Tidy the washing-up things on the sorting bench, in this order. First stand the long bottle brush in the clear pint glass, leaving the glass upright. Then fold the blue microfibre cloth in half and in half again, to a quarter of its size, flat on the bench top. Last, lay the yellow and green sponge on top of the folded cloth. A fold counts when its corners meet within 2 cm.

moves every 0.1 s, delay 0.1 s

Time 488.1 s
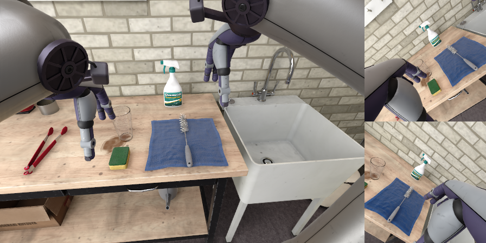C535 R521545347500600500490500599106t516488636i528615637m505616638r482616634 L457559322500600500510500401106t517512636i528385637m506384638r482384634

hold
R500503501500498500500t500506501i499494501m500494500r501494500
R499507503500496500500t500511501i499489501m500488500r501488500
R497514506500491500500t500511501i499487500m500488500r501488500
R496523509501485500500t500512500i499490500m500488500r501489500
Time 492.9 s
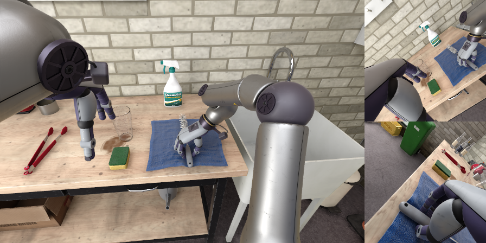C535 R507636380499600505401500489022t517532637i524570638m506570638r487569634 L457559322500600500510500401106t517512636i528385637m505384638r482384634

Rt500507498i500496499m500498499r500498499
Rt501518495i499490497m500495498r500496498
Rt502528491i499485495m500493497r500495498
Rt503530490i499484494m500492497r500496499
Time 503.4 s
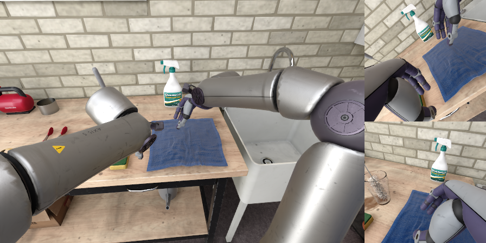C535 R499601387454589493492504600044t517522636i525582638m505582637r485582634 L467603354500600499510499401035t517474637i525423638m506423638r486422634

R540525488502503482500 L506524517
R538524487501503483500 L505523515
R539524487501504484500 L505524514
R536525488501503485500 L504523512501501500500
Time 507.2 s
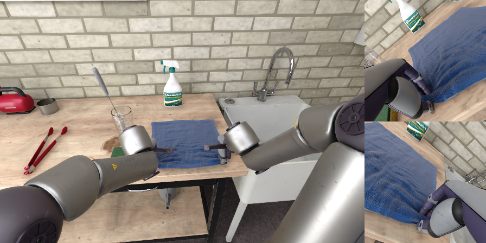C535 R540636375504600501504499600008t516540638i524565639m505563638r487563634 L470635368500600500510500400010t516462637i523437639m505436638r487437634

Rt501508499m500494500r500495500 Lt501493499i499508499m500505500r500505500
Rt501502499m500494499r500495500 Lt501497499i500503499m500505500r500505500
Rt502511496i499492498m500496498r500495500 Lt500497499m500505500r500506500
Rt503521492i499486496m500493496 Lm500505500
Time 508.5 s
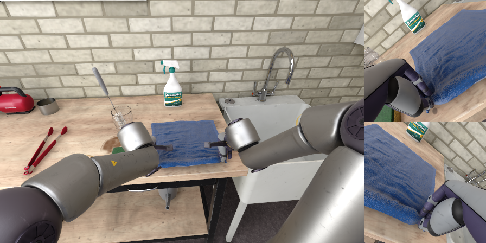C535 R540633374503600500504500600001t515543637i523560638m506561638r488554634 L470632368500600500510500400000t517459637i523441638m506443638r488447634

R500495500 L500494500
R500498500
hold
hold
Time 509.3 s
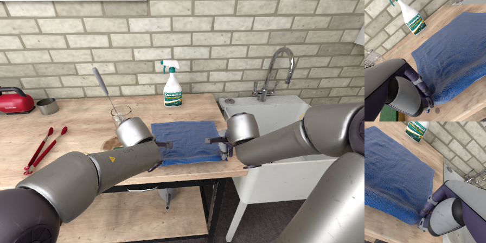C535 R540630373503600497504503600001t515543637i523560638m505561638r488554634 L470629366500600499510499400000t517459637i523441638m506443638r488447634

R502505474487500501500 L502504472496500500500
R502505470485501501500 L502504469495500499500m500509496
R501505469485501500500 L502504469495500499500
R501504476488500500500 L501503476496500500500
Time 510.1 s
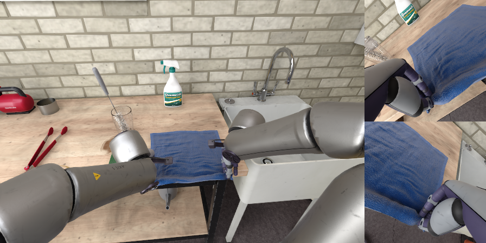C535 R541633354502595469505531595001t515543637i523560638m505561638r488554634 L472631348501599490510490401000t517459637i523442638m506444638r488447634

L500500500
L499499500
R500496502 L500496502
R500491505500499501500 L500491506501500500500
R499485511501498501500 L499485511502500500500
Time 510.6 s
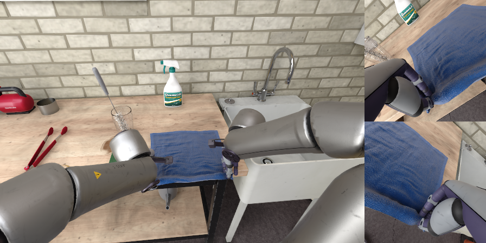C535 R541632355502595469505531595001t515543637i523560638m506561638r488554634 L472631349501599490510489401000t517459637i523442638m506444638r488447634

R499479516502497501500 L498478516503500500500
R499474521502496501500 L498474522504500501500
R498473526503496502500 L498473526504500501500
R498476531503495502500 L497476531505500501500
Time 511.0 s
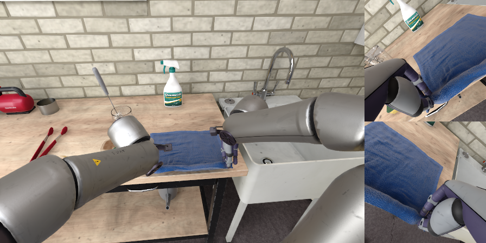C535 R541623362502596472500528596001t515543637i523560638m505561638r488554634 L471622356501600494510494401000t517459637i523442639m505444638r488447634

R498480532504494502500 L497480533506500501500
R498485535504494502500 L497485535506500500500
R499490537504494503500 L496490537507500500500
R498498538505494503500 L496498539507500501500
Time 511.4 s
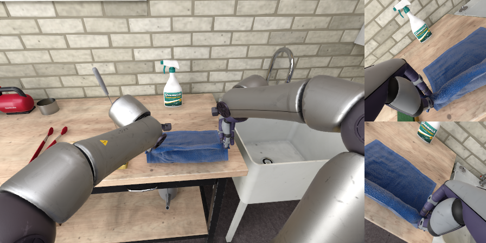C535 R539614376501597477491523597001t516543637i523560638m505561638r488554634 L470613370500600502510502400000t517459637i523441639m505444638r488447634

R498504537505494503500 L497504538507500501500
R498510536504494502500 L496511536507500500500
R498515533504495502500 L496515533506500500500
R498518528504495502500 L498518529505500501500
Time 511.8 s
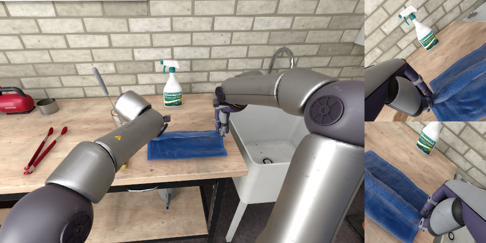C535 R538615393498599483481516597001t516543637i523560638m505561638r488554634 L468614387499599511509511401000t517459637i523441639m506443638r488447634

R499520523504496502500 L498521524505500501500
R500521518503497501500 L498521519504500500500
R500522515502498501500 L499522515503500500500
R499520511502498501500 L499520512503500500500
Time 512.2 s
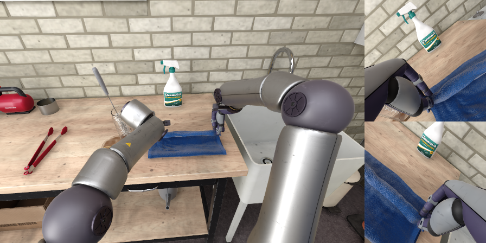C535 R537624404497599488475511596001t516543637i523560638m506561638r488554634 L467623398498598518509518402000t517458637i523441639m506443638r488447634

R500518508 L499517509
R500513506 L500513506
R500508503 L500508503501500500500
L499504501
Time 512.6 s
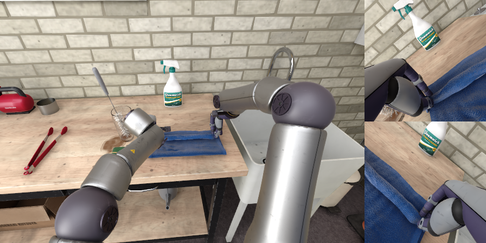C535 R537632408496599489473509596001t516543637i523560638m506561638r488554634 L466630402498598520509520402000t517458637i523441639m506443638r488447634

R500501500
hold
R500500500500499500500
hold
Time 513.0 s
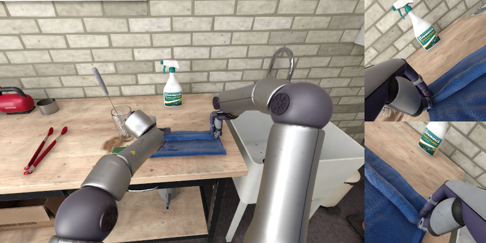C535 R537633408496599489473509596001t516543637i523560638m505561638r488554634 L466631403498598521509521403000t517458637i523441639m505443638r488447634

hold
Rt503528488
Rt502519492i499491496m500496497r500505501 Lt502482493i499510495m500503497r500495500
Rt501500498i500503499m500506499r499511500 Lt500499498i500496499m500492499r499490500
Rt500487500i501512500m500512500r499516501 Lt500511500i501486501m500485500r498476502
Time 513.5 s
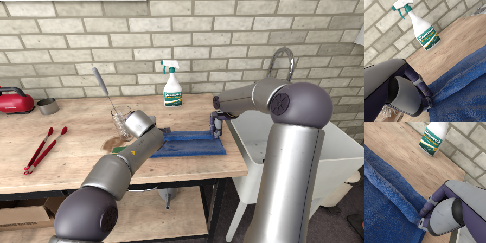C535 R537633408496599489472509596001t516543637i523561638m506561638r488555634 L466631403498598521509521403000t517458637i523441639m505443638r488446634

Rt500484500i501513500m500512500r499511499 Lt499514500i501486499m500485499r498483501
Rt500485501i501511500r499509499 Lt499514501i501488499m500489500r499490499
Rt500494500i500504500r499506499 Lt500506500i500496499m500496500r500498498
Rt500499500 Lt500501500i500500499
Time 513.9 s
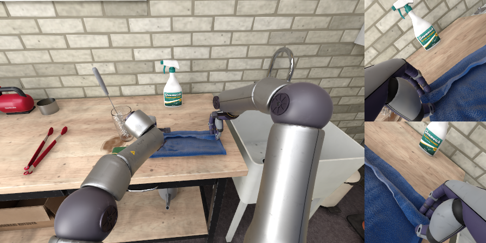C535 R537633408496599489472509596028t516530637i524574638m505574638r486570634 L466631403498598521509521403027t516470637i524426638m505427638r486426635

Rt500501500i500499500m500499500 Li500502500
Ri500499500m500499500
R500500501501500500500 L500500502
R500500505502500501500 L500500505502500500500
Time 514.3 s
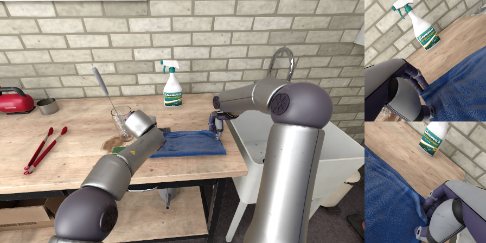C535 R537633408496599489472509596029t516529637i525574638m505574638r486575633 L466631403498598521509521403029t516471637i524426638m505426638r486425634

R500500509504501501500 L500501508504500500500
R500500513506501501500 L499500513506500501500
R499498516507500502500 L499498516507500501500
R499494517507500502500 L499494517507500500500
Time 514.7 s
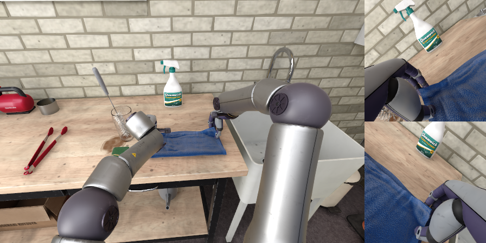C535 R537633412495600495473503596028t516529637i524574638m505574638r486575633 L466631407497597526509526404028t516471637i524427638m506426638r486425634

R499489515507500502500 L499489515507500500500
R500485511506498501500 L500484509506502502500
R500483507506495500500 L501479501503505503500
R500486501506490499500 L504478490499509504500
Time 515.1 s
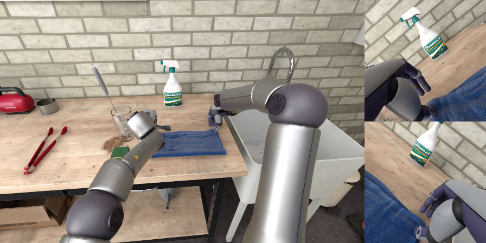C535 R537628419492600505472493596028t516529637i524574638m505574638r486575633 L465627413496594535508535407028t516471637i524427638m505426638r486425634

R501490497505486498500 L506479481496512506500
R501494494505482497500 L507482474493515508500
R501497493506480497500 L508484469491516509500
R500498492506479497500 L509484467491518510500
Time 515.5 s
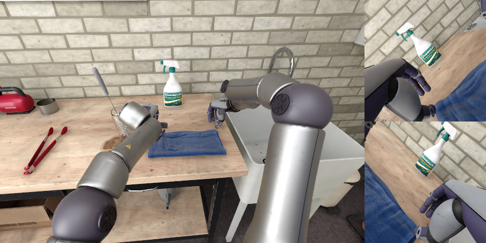C535 R537624419493599512453486587028t516529637i524574638m505574638r486575633 L467618406494595531488530405028t516471637i524427638m506426638r486425634

R501498492506479496500 L506486467491518509500
R501499492506479496500 L502489469493518509500
R501499491505479496500 L497493470497519509500
R502501491505479496500 L489498473500519508500
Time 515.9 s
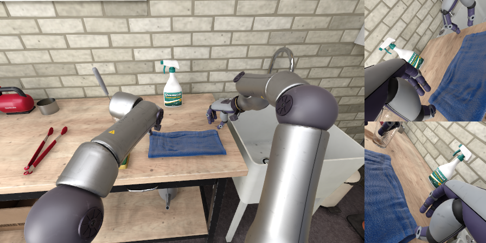C535 R537623415493598519428482567028t516529637i524574638m506574638r486575633 L470612391488596523460516410028t516471637i524427638m506426638r486425634

R502502491505479496500 L483501475502519507500
R502505492505480496500 L480504476504520507500
R501506491506480496500 L479505477505520507500
R502507491506479496500 L479505477505520507500
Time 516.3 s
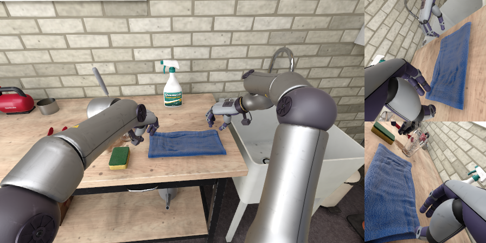C535 R538624412492596525410482539028t516529637i524574638m506574638r486575633 L464612380484594531433513427028t516471637i524427638m505426638r486425634

R502507490505479496500 L478505477504520507500
R502507491505480496500 L477506478504520507500
R503507491505482496500 L477507479505520506500
R502505493504485497500 L476509482505520506500
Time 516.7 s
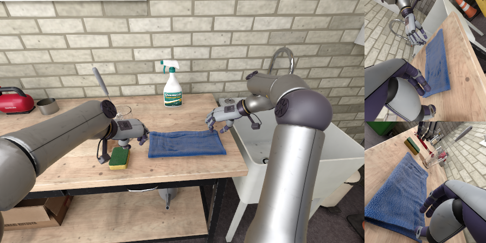C535 R539626408489595531401486507028t516529637i524574638m505574638r486575633 L455614370485589543414510451028t516471637i524427638m505426638r486425634

R501503495503489498500 L474511486505520507500
R500503497501494499500 L475513492504518507500
R500502499500497499500 L477513495504516505500
R500501500 L483511498502511503500
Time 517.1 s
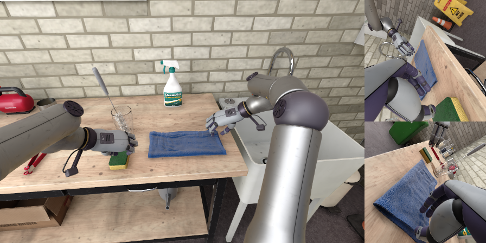C535 R539628405486593533401489490028t516529637i524574638m506574638r486575633 L445618365491584554402503478028t516471637i524427638m506426638r486425634

L489507499501506503500
L496503500501503502500
L498501500
hold
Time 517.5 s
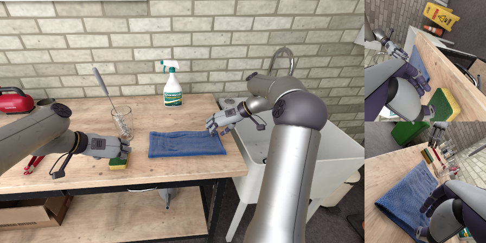C535 R539628405486593533401490489028t516529637i524574638m505574638r486575633 L440621364494582557401500490028t516471637i524427638m506426638r486425634

hold
R500503499t500498500i500502500m500503500r500502500
R499507498t500497500i500503500m500504500r500503500
R498511497
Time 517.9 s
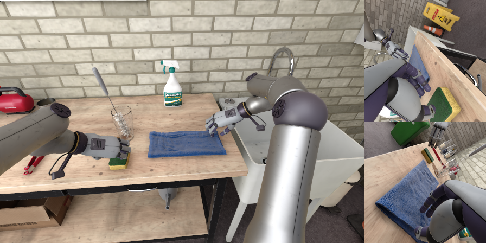C535 R539629405487593533401490489030t516528637i525575638m505575638r486576633 L440621364494582557401500490028t516471637i524427638m505426638r486425634

R497515497
R498514498
R499512498
R500508500
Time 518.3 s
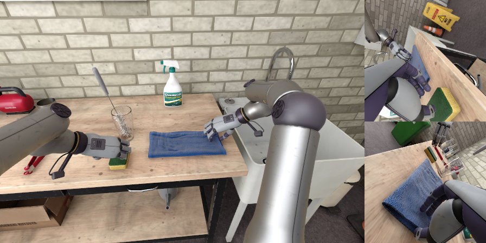C535 R538635404486593533401490489035t516526637i525577638m505577638r486578633 L440621364494582557401500490028t516471637i524427638m505426638r486425634

R500505500
hold
Rt501499500i500501500
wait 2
Rt501503500i500498500m500497500r500498500
R500501500t501504500i500496500m500494500r500496500
hold
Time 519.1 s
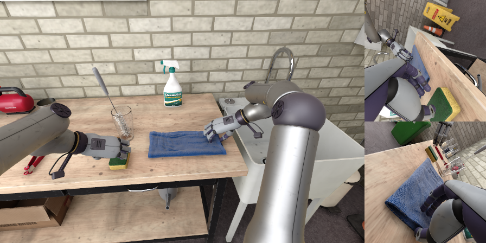C535 R538636404486593533401490489033t516527637i525576638m506576638r486577633 L440621364494582557401500490028t516471637i524427638m505426638r486425634

Rt500504500i500495500m500494500r500496500
Rt500504500i500495500m500494500r500496500
Ri499495500m500494500r500496500
Rt500504500i499494500m500494500r500496500
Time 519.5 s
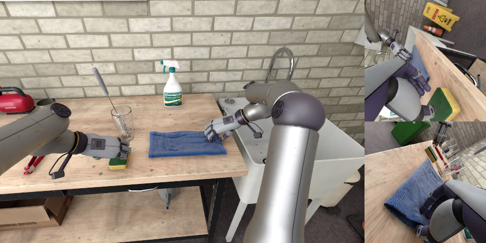C535 R538636404486593533401489489023t516532637i524573638m505568638r486571633 L440621364494582557401500490028t516471637i524427638m506426638r486425634

Rt500504500i499493499m500494499r500496500
Rt500504500i499493499m500494499r500496500
Rt500504500i499493499m500495500r500496500
Rt500504500i499494500m500496500r500496500
